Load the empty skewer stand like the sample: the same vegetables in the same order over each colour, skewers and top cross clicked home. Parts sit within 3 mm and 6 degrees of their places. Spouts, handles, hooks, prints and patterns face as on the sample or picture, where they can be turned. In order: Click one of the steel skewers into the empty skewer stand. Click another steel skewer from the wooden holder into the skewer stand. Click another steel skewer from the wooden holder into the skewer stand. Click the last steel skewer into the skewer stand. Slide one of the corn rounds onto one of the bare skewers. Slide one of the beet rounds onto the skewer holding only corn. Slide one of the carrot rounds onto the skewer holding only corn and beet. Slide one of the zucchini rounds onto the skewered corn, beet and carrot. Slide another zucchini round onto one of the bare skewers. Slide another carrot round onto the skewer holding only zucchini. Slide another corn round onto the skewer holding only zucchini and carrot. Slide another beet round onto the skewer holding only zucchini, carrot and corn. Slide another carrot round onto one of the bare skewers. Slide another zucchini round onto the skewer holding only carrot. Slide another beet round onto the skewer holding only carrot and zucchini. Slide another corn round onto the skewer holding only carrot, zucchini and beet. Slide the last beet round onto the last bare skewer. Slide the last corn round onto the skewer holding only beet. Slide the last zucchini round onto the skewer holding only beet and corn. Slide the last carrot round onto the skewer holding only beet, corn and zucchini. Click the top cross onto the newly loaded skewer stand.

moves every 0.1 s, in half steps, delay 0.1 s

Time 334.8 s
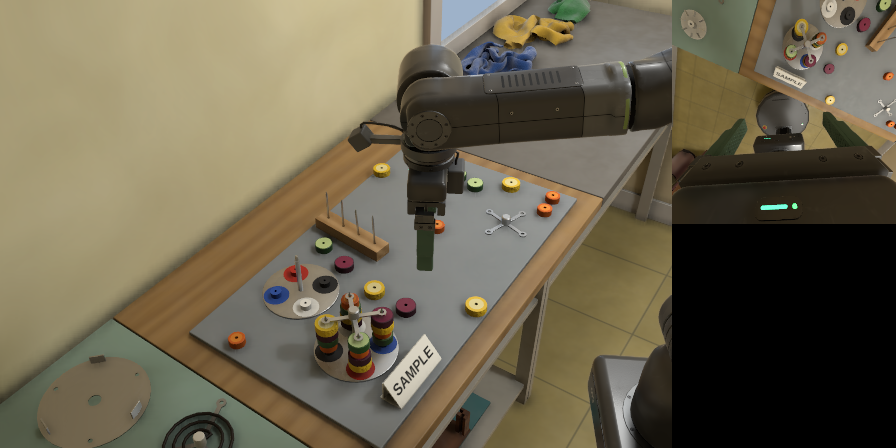C539 R516657431500600500515500599110e602576404

hold
B500499496
B501497485
B502494470
R501500502 B504490456
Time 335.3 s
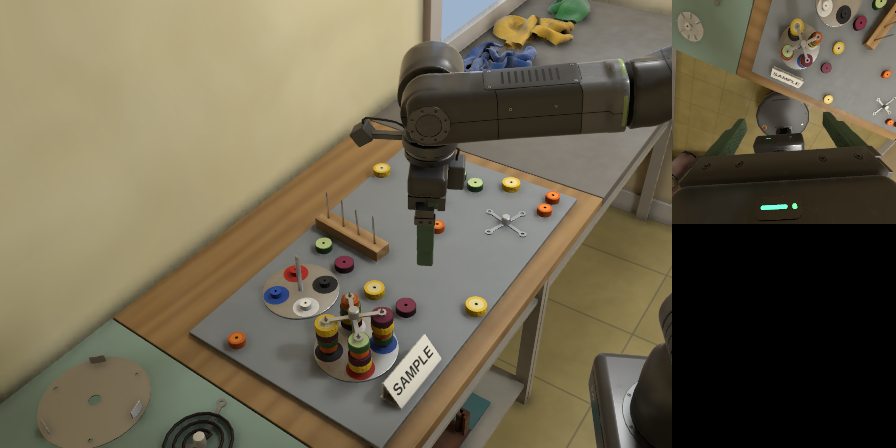C539 R517656434500600500518500598110e602576405

B504487445
B505486436
B505485430
B505485428
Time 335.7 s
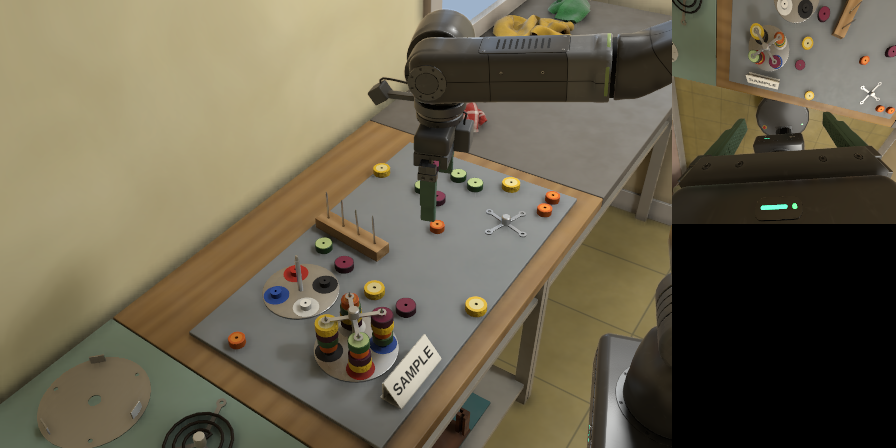C539 R524657459500600500535500594110e602576414

B504485430
B504486435
B504487442
B504490453
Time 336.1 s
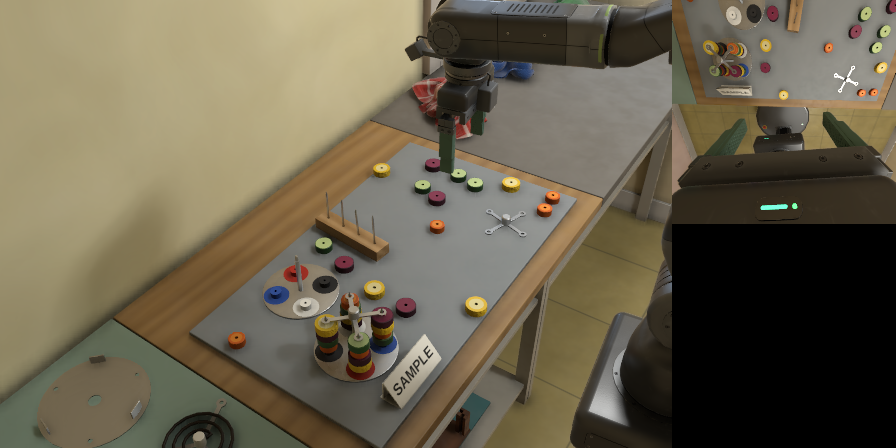C539 R537657485500600500553500585110e605576425

B503493466
B501496480
hold
hold
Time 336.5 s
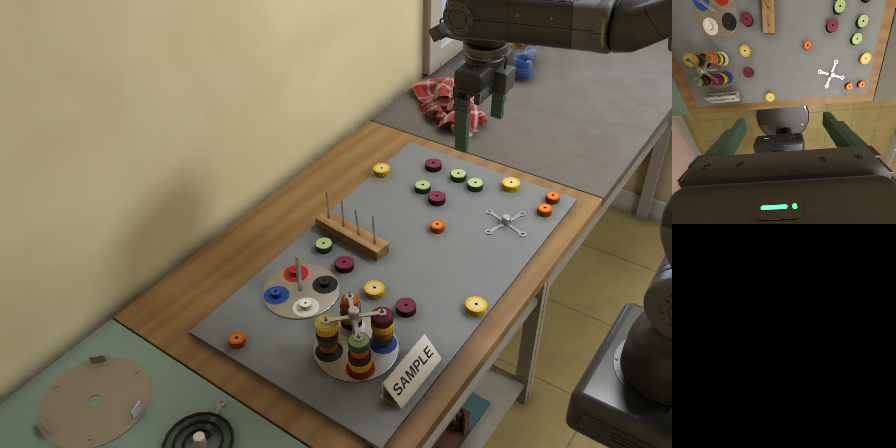C539 R545657496500600500561500579110e607576431

hold
hold
hold
R489490506500500500460
R472482515500500500460
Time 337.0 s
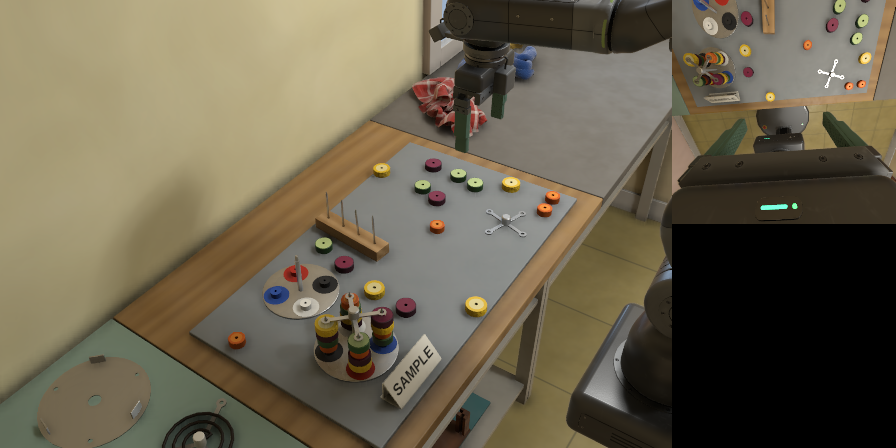C539 R544657495500600500561500580110e607576431

R445486529500500500460
R420494541
R409506547500500500460
R409518547500500500460
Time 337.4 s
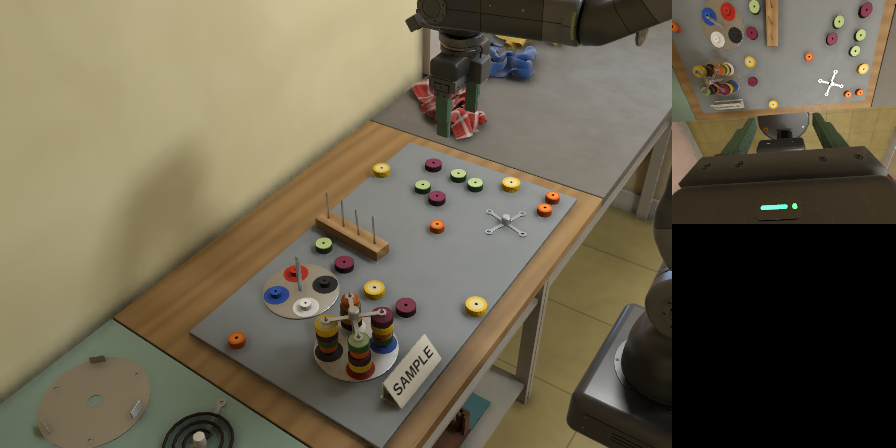C539 R533654501500600500561500580070e597578437

R415534543500500500473
R423550540
R433566535501500503500
R442578530
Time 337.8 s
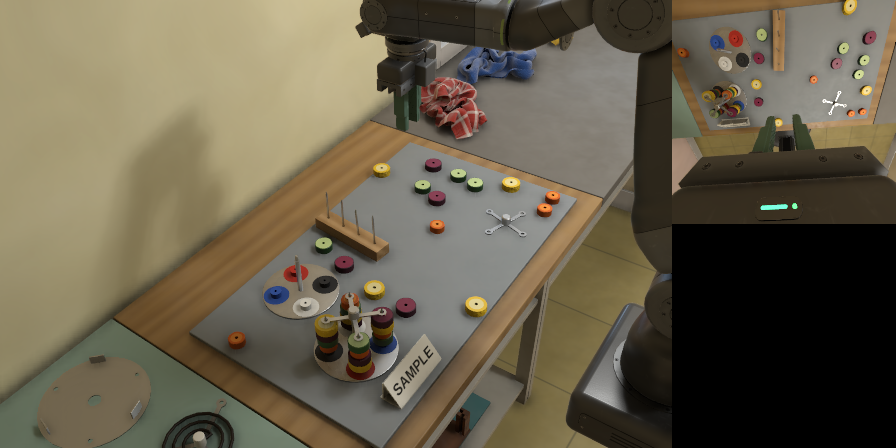C539 R514661511501600499561500580024e579584449

R456586523
R464594518
R475598513
R481600509
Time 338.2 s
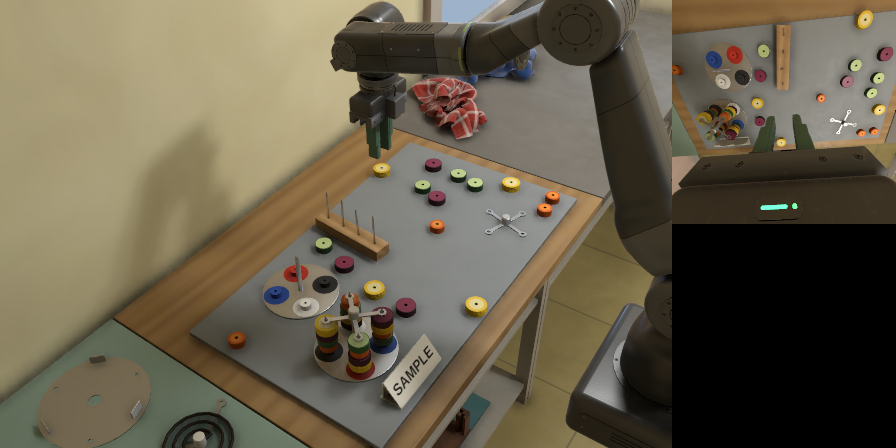C539 R503680517500600500561500580024e566591456

R489600506
R492596503
R497582503
R500566500
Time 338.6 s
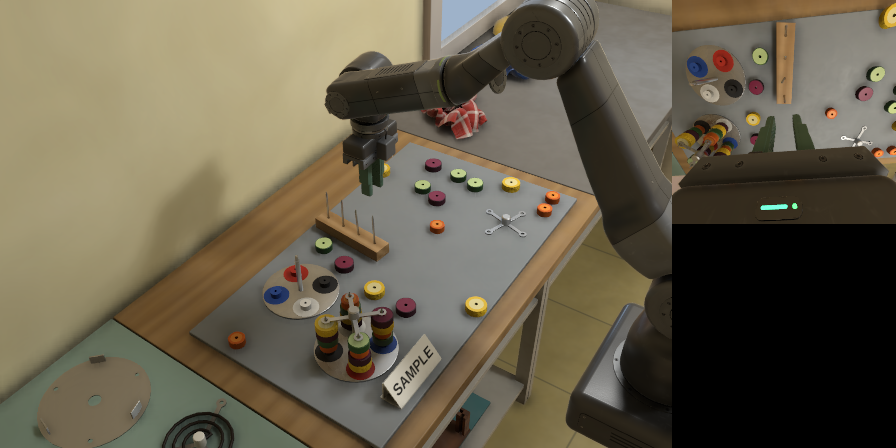C539 R499702519500600500561500579024e557598462

R501544498
R501526498
R500510500
hold
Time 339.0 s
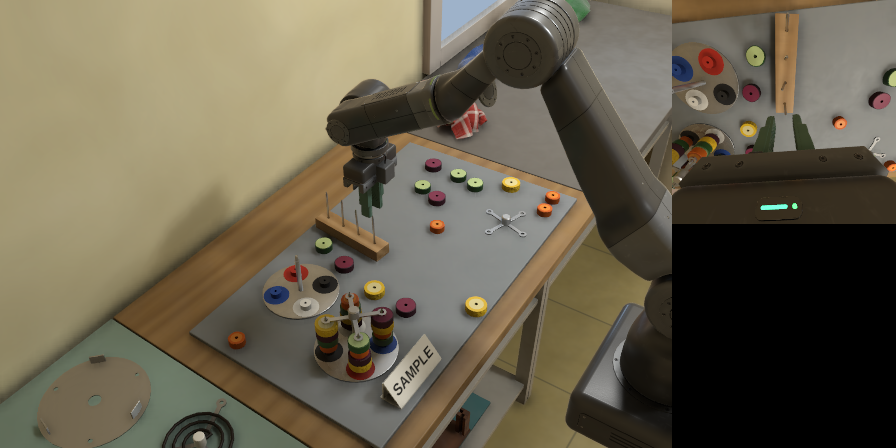C539 R499713519500600500561500580024e553602465

R503498499
hold
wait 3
R503496499
hold
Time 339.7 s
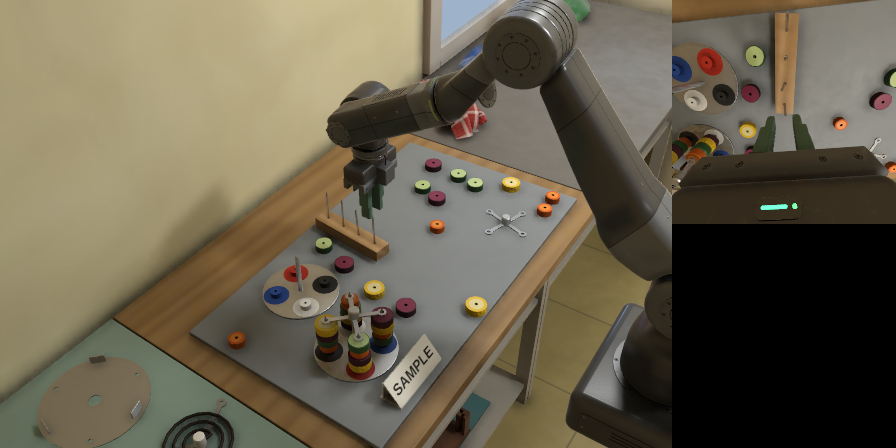C539 R499714519500600500561500579024e553602465

hold
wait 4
R500516500
R499536502
R500554500
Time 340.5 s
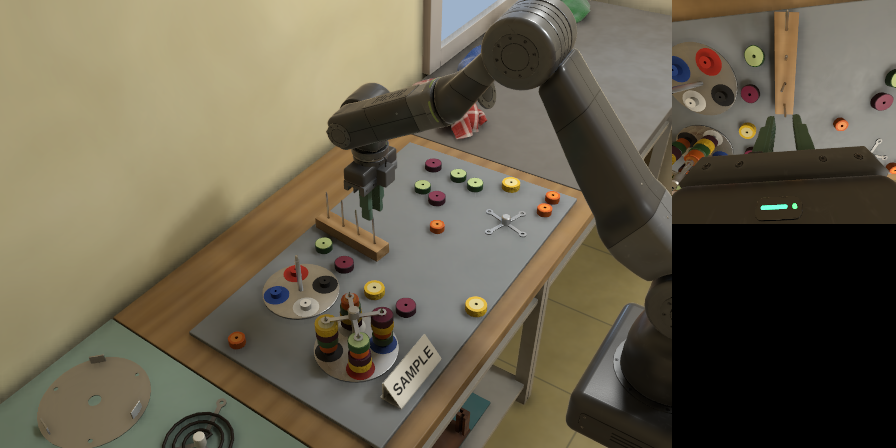C539 R499716519500600500561500580024e553603465

R502560501500500500485
R503550499
R503532499
R501514498
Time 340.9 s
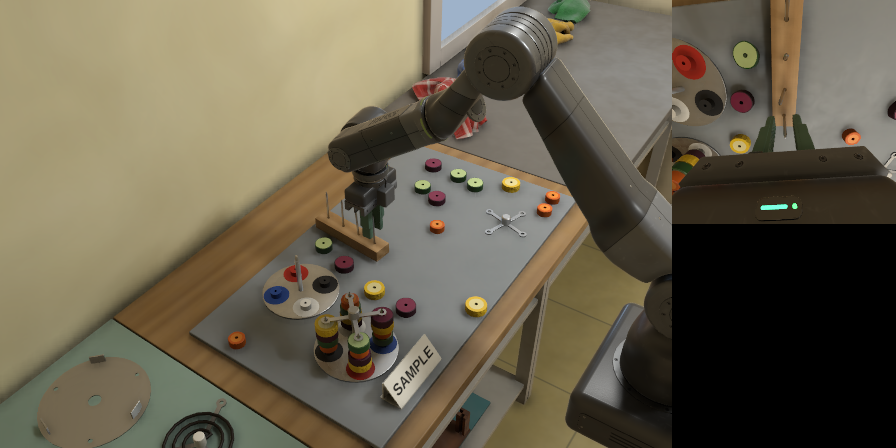C539 R499728519500600500561500579019e548608468

hold
hold
R503498499500500500492
hold
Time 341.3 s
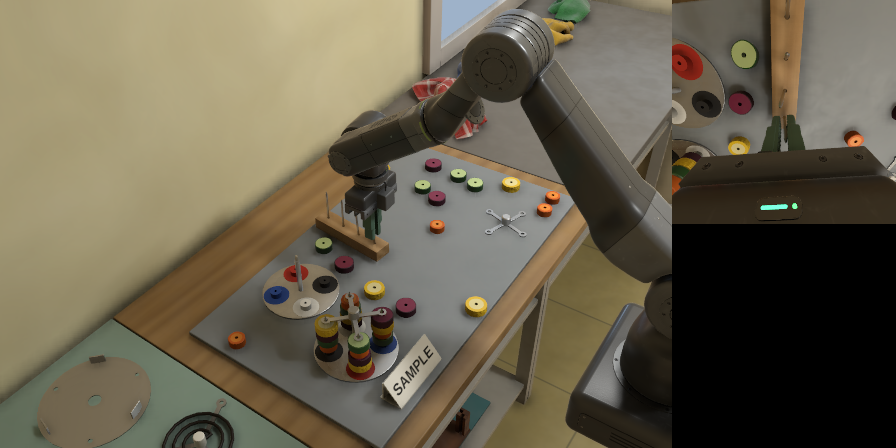C539 R499729519500600500561500580004e547609469

hold
hold
R500480500
R500456500
R493426495
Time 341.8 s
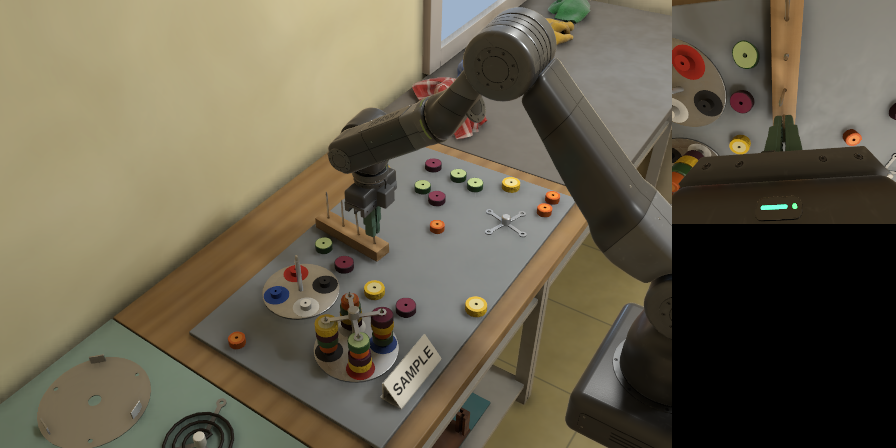C539 R499726519500600500561500580003e548608468

R480414490502500501500
R448436479
R415470469501500503500
R398494464
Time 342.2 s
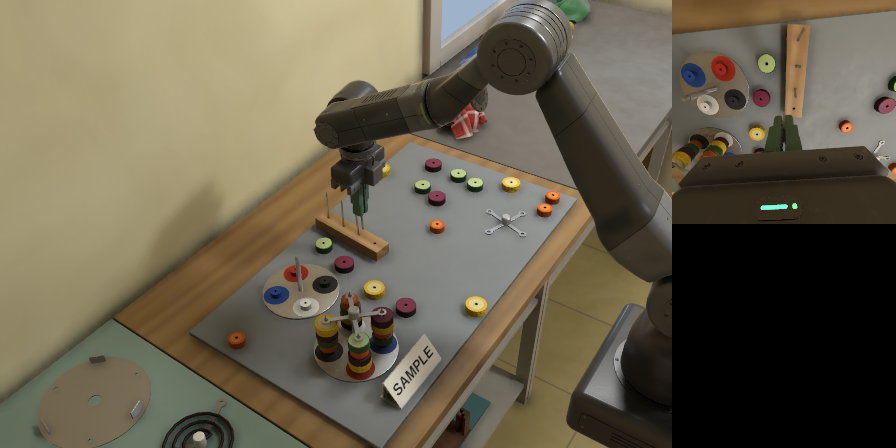C539 R491712516500600501561500579003e551604463

R397504462501498503500
R399512460503498503500
R407520464
R429534473501500503500
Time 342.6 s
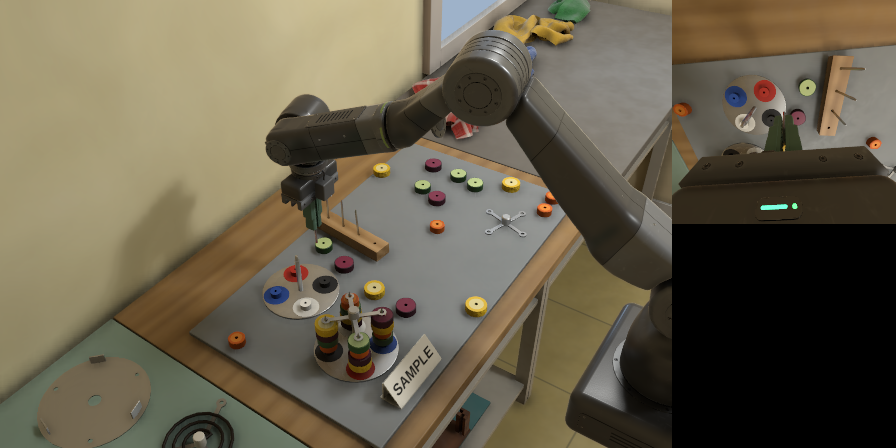C539 R468713508498600502560499580003e539612460

R455546483500500504500
R479540493
R496526498
R503510499
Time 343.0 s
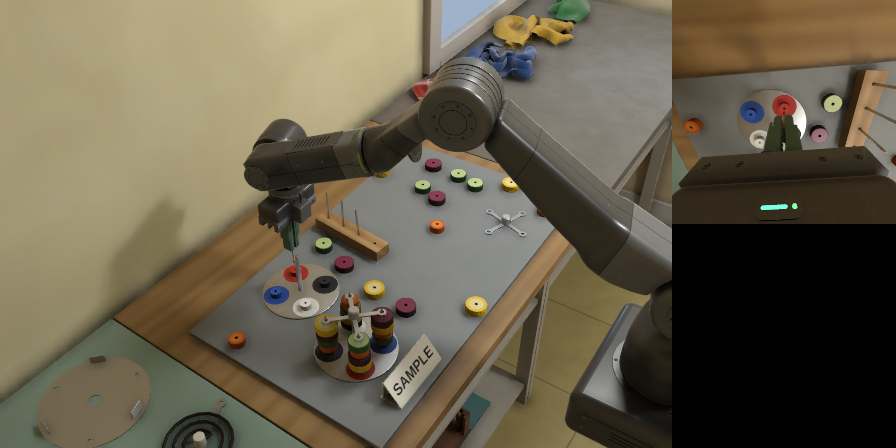C539 R459722505497600502560500580003e531621459

hold
hold
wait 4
R502506501
R502514501
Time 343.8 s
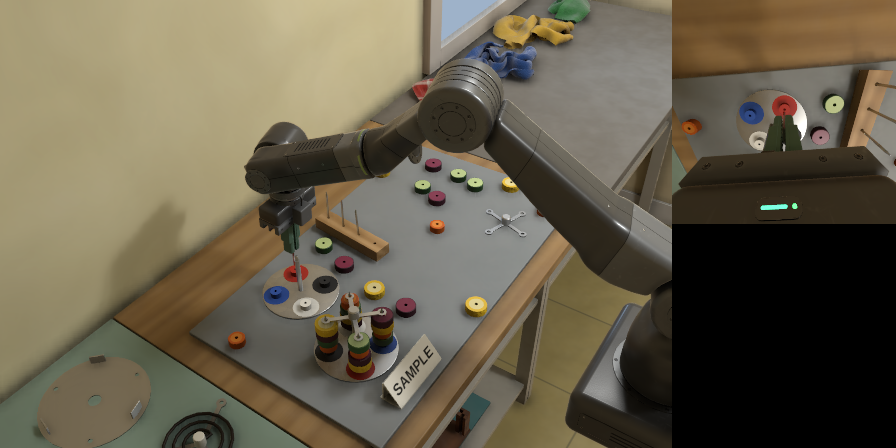C539 R459723505496600502560500580003e531622459

R502516501
R502516501
R502518501
R503518499
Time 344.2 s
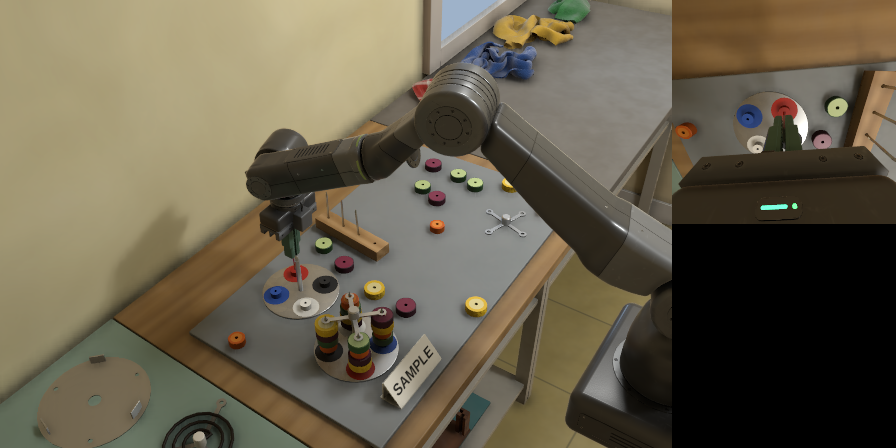C539 R459727505497600502560500580003e529623459

R503510499
hold
hold
R502508501
R502514501
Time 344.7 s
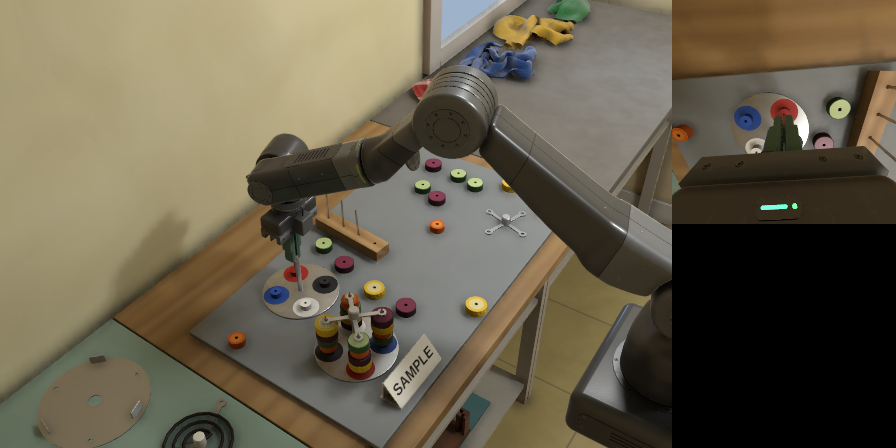C539 R459729505496600503560500580003e529624459

R502516501
hold
hold
R503508499
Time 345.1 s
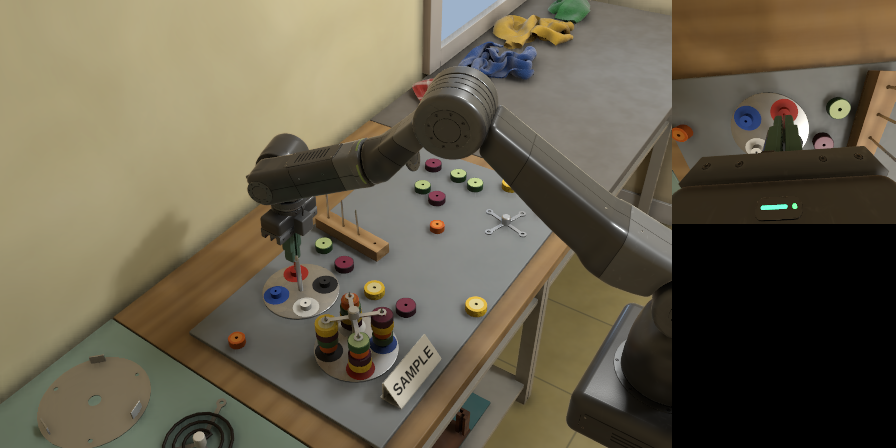C539 R459729505496600502560500580003e529625460

R503502499500500500521
R503500499
hold
hold
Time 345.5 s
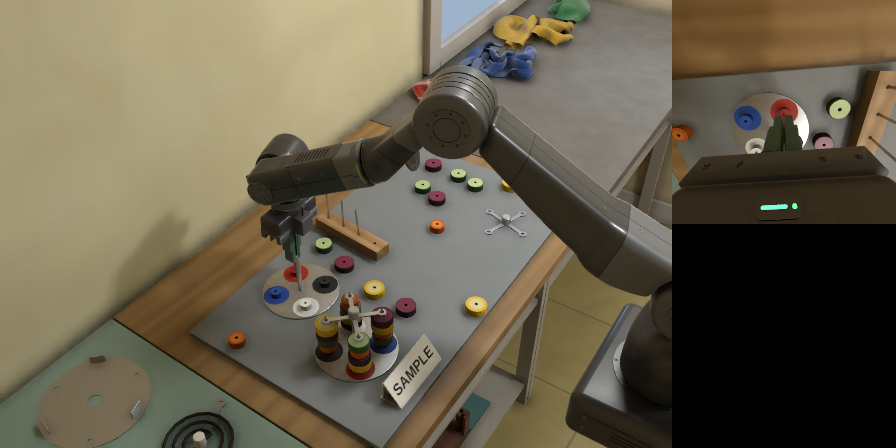C539 R459729505496600503560500580006e529624459

R502498501
hold
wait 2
R503480499
R503460499
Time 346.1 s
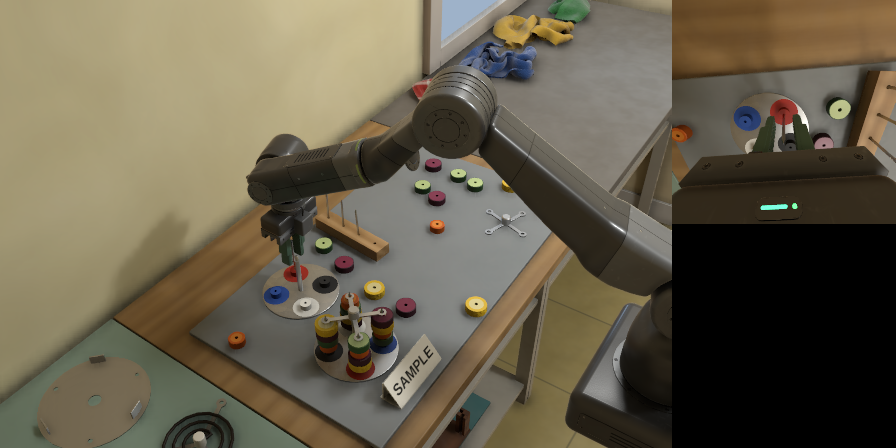C539 R459729505497600502560500580024e529624459

R502432501
R507416503
R535424521
R564448539499500497500
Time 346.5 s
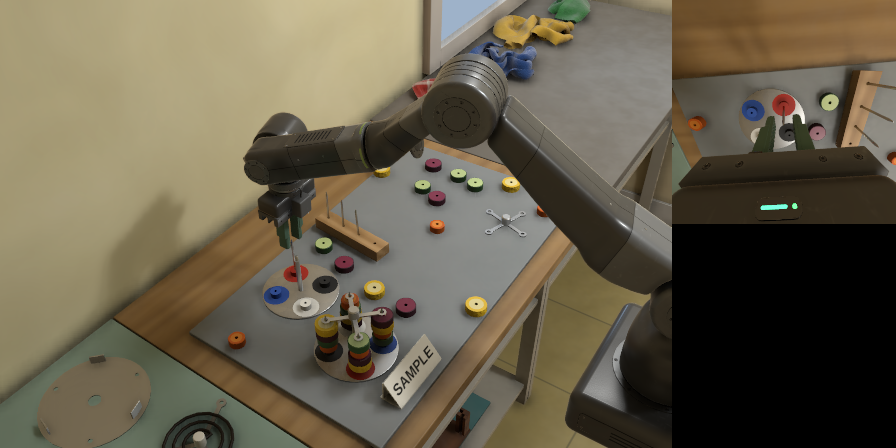C539 R460716505496600502560500580024e533618458

R582472553
R587488556499500497500
R587498556499502497500
R583504552499502497500
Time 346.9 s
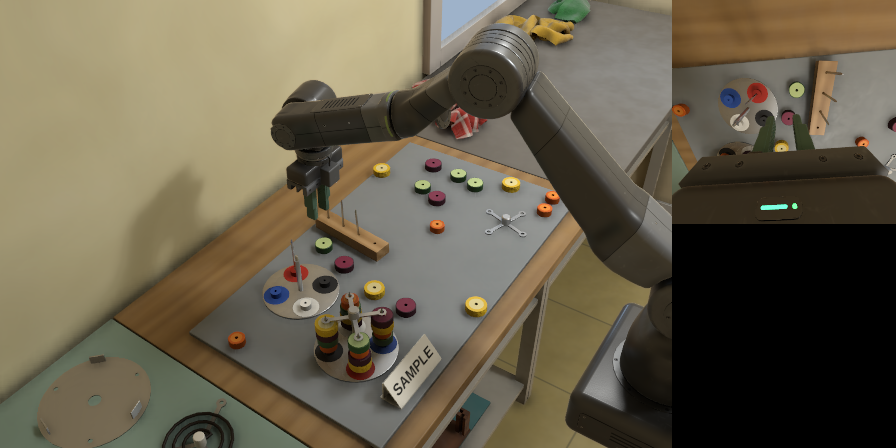C539 R475709516498600502560500580024e543610463

R569512542499500497500
R552516532499500497500
R530518517499500497500
R513518505
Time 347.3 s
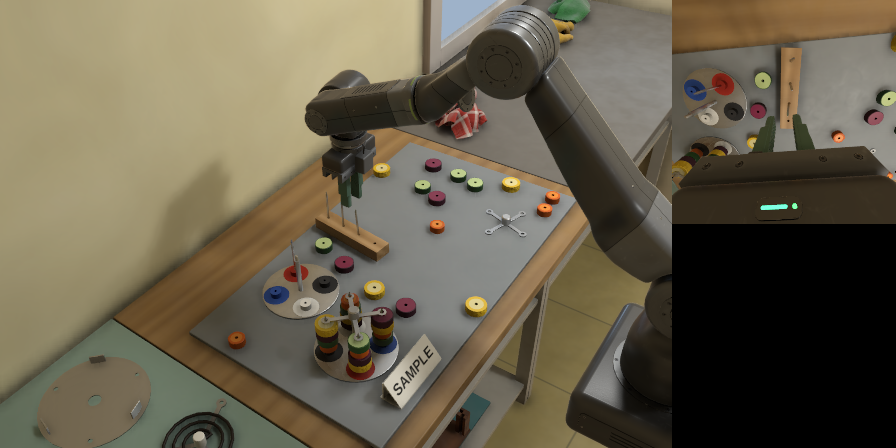C539 R490711525499600501561500580024e549607468

R504510500
hold
hold
hold
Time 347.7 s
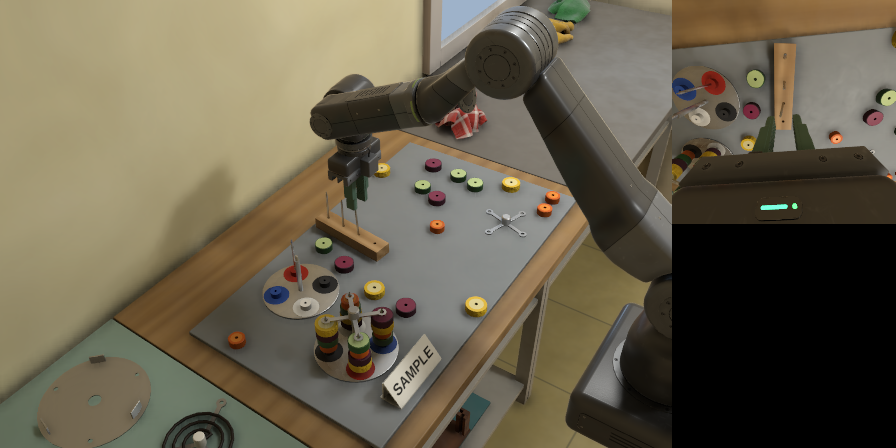C539 R492714526500600500561500580024e548608469

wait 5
R500516500
R500534500
R500552500
R501560498500500500485
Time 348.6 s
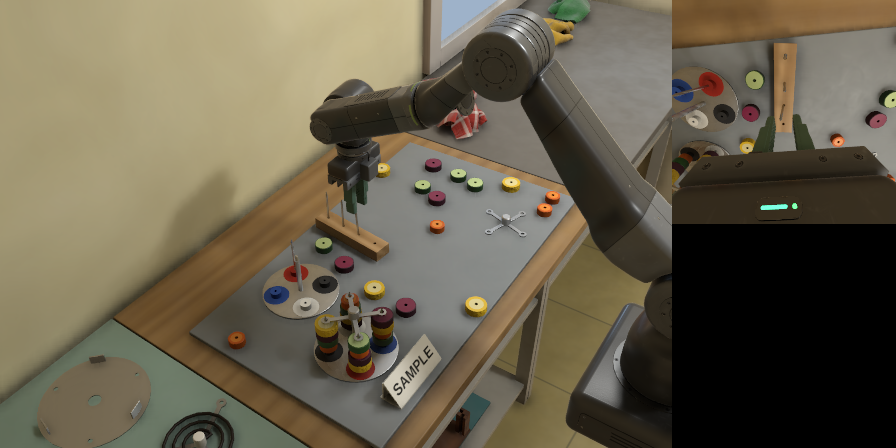C539 R492717526500600500561500580024e547610470

R501552498
R503534499
R503514499
hold
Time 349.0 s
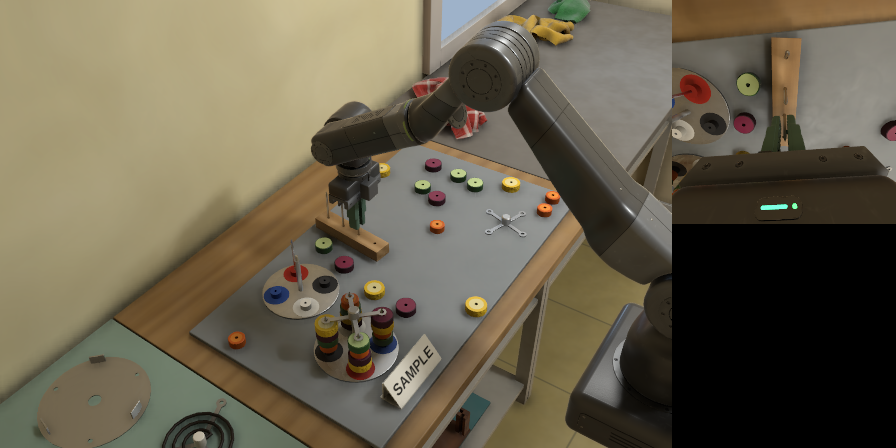C539 R491728526500600500561500580009e543615472

hold
R501498498500500500491
hold
hold
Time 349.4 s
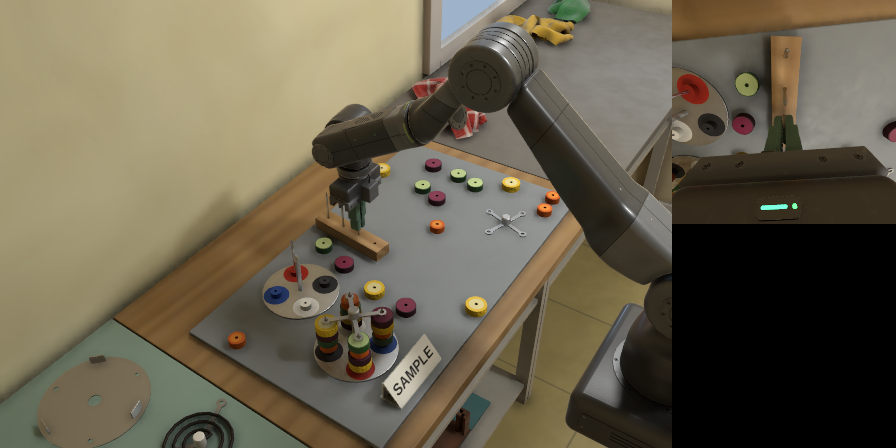C539 R492729526500600500561500580003e543615472

hold
R502482501
R500462500
R499436497
R493420491
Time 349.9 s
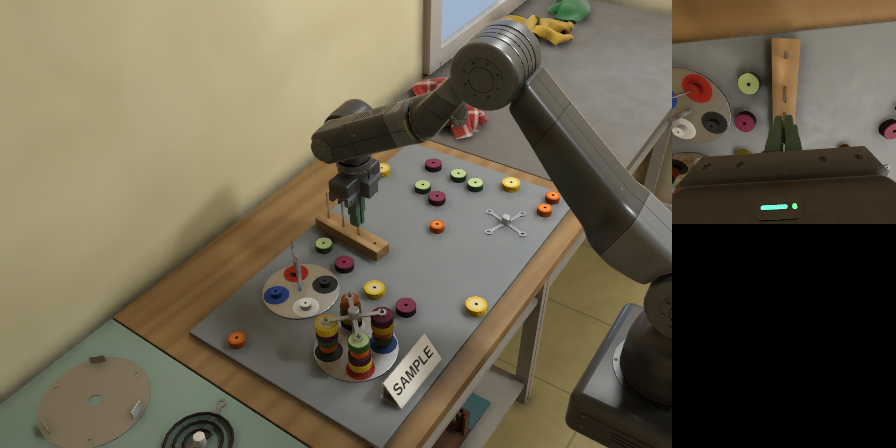C539 R491725526500600500561500580003e544613472

R473430471
R448456453
R434480440
R429494436
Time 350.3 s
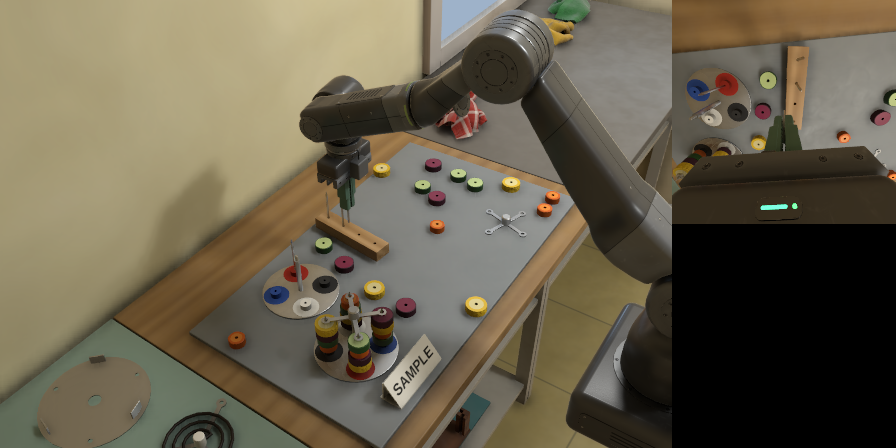C539 R485711521500600500561500580003e546609466

R428500433
R427500435
R427502435501500503500
R427510435
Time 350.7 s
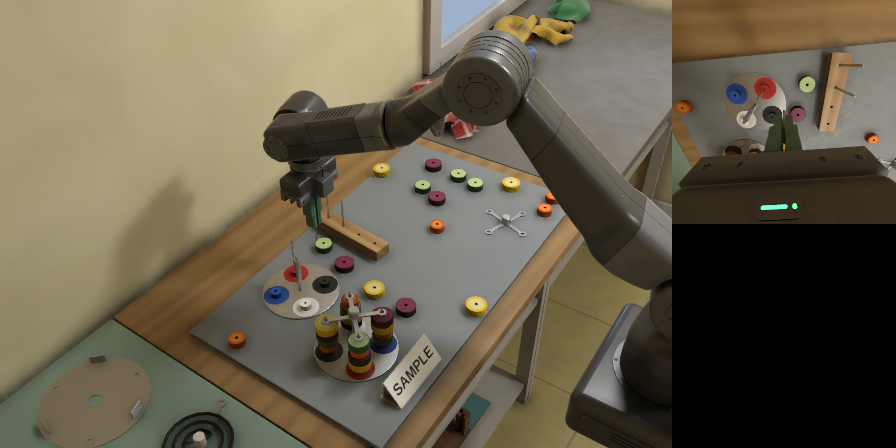C539 R469711507501600500561499580003e538613459

R433518437
R441528445
R458536461
R477542477
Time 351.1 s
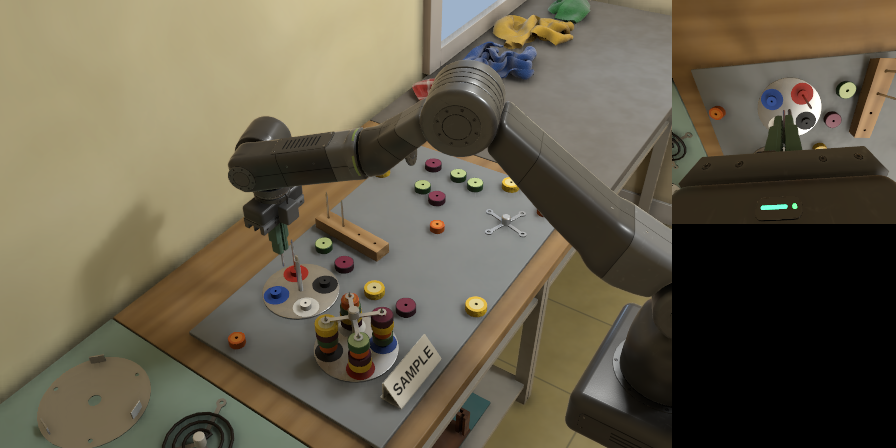C539 R454715493500600501561499580003e529620452

R492534492
R501522498
R503508499
hold
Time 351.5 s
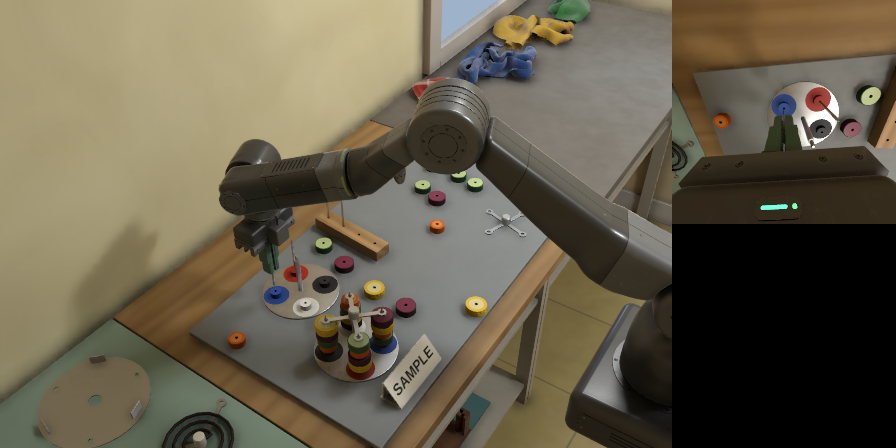C539 R450723490500600501561499580003e526625451

hold
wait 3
R504498502
hold
hold
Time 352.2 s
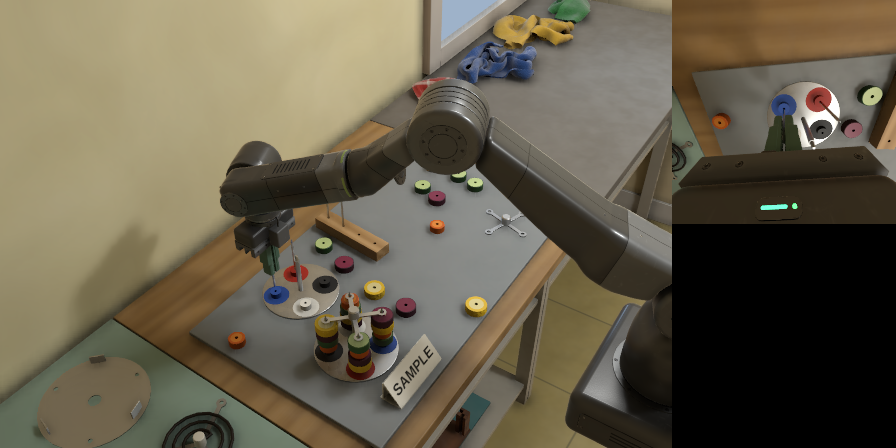C539 R450723490500600501561499580003e526625451

R502496501
hold
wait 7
R503506499
R503514499
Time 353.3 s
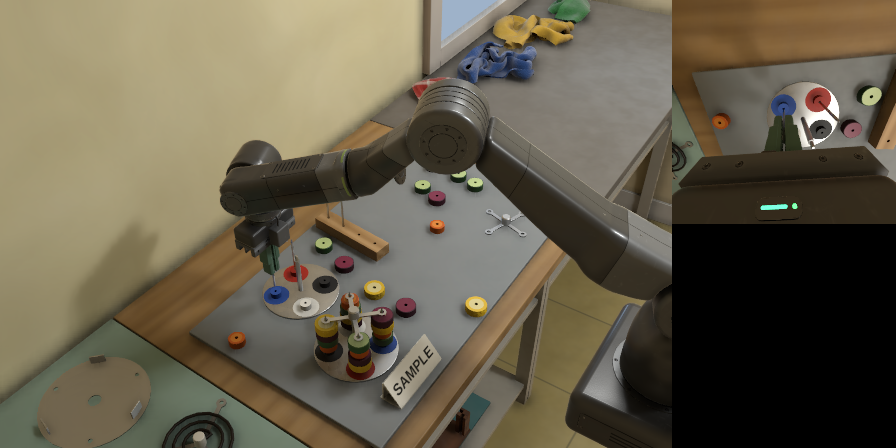C539 R450723490500600501561499580003e526625451

R503516499
R503514499
R503516499
R502518501
